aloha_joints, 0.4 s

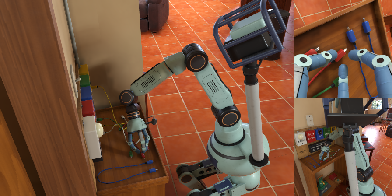R joints 4 9 102 38 69 -61, 449 111 39, -8 57 -82, 80 53 29, 23, tips 0 -20 146, 17 10 146, -16 10 146. Torso joints 19. Base. Camera 589 1074 966, -15 -82 -55, -98 21 -5
[0.072, 0.151, 1.783, 0.662, 1.201, -1.067, 0.16, 0.000, -0.020, 0.146, 0.017, 0.010, 0.146, -0.016, 0.010, 0.146, 0.019, 0.000, 0.000, 0.000]

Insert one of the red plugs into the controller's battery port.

[0.069, 0.156, 1.785, 0.659, 1.193, -1.070, 0.18, 0.000, -0.021, 0.147, 0.018, 0.011, 0.147, -0.017, 0.011, 0.147, 0.019, 0.000, 0.000, 0.000]
